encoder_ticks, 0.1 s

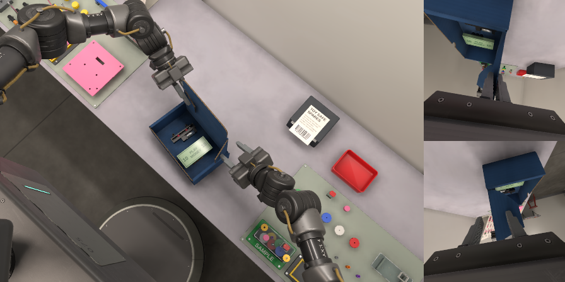R joints 50 40 -83 95 -29 2 46, 489 -88 162, 14 78 -61, -98 18 0, 50. L joints 59 27 -82 59 -57 34 14, 532 114 160, -19 -80 -57, 97 -23 0, 7. Torso joints 932. Base. Camera 262 -212 1222, 20 17 -97, 64 -77 -1
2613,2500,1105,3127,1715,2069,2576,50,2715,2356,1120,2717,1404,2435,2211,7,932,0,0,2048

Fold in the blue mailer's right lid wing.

2605,2453,1095,3101,1755,2068,2572,50,2712,2355,1124,2719,1407,2430,2218,0,932,0,0,2048
